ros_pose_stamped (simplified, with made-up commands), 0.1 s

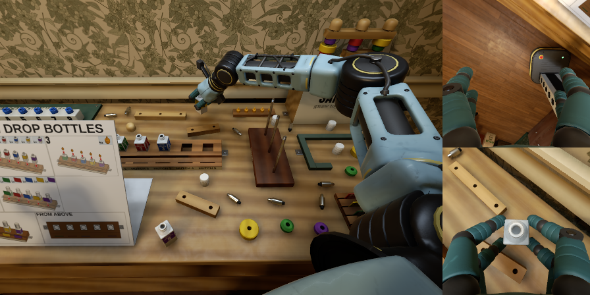R 684 -287 98, 62 14 -77, 23 -97 1, 27, tips 19 -21 131, 19 22 131, -19 21 131, -19 -22 131. L 328 403 242, 0 0 -100, 0 -100 0, 112, tips 19 66 131, 19 -66 131, -19 -66 131, -19 66 131. Base. Head -30 48. Camera 121 -40 518, 58 -34 -74, -51 -86 0
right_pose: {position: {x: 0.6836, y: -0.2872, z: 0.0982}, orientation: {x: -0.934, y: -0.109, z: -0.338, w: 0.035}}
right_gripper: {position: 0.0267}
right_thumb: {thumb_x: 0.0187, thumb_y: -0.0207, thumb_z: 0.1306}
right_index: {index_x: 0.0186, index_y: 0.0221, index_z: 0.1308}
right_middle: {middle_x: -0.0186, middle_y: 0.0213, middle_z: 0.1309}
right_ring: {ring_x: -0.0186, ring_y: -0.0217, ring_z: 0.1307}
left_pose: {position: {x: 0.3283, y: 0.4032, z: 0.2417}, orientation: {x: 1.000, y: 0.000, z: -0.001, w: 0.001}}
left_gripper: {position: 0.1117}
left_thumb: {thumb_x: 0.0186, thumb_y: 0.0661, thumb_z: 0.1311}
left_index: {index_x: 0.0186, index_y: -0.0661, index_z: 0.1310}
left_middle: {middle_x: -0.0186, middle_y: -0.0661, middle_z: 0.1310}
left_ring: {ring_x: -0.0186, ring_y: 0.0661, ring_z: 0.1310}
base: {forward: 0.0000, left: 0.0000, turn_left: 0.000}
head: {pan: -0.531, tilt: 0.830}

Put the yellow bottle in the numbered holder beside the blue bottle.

right_pose: {position: {x: 0.6132, y: -0.2197, z: 0.1108}, orientation: {x: -0.887, y: -0.314, z: -0.321, w: 0.112}}
right_gripper: {position: 0.0118}
right_thumb: {thumb_x: 0.0187, thumb_y: -0.0109, thumb_z: 0.1274}
right_index: {index_x: 0.0186, index_y: 0.0060, index_z: 0.1252}
right_middle: {middle_x: -0.0186, middle_y: 0.0052, middle_z: 0.1253}
right_ring: {ring_x: -0.0186, ring_y: -0.0080, ring_z: 0.1260}
left_pose: {position: {x: 0.3284, y: 0.4031, z: 0.2415}, orientation: {x: 1.000, y: 0.000, z: -0.001, w: 0.001}}
base: {forward: 0.0000, left: 0.0001, turn_left: 0.000}
